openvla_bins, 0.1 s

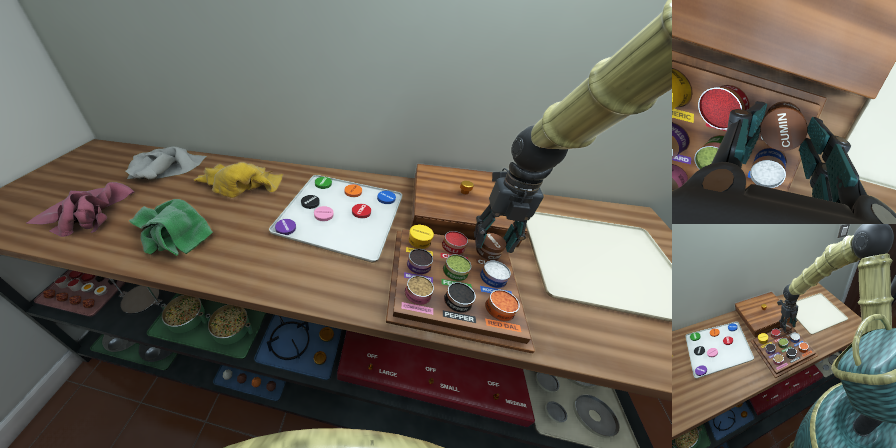R 374 33 699, 0 75 66, 97 15 -17, 55. Base. Head 1 41. Camera 1382, 0 -75 -66

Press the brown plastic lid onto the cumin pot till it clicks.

128 129 129 128 128 128 106 128 128 128 128 128
